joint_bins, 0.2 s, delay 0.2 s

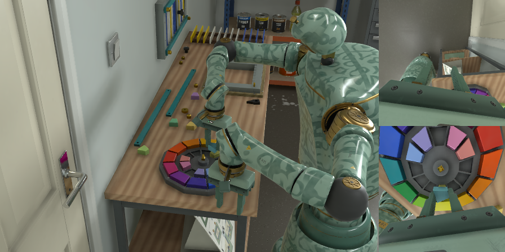R joints 105 22 -95 108 -124 103 -6, 459 -49 69, 0 -1 -100, 86 -51 0, 30. L joints 120 76 -98 121 136 -116 144, 432 356 146, 0 0 -100, 87 -49 0, 48. Torso joints 208. Base. Camera 528 1282 973, 1 -85 -53, -100 -1 -1

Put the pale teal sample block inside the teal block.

125 112 130 116 126 129 142 42 128 128 128 128 128 128 128 111 128 128 128 128
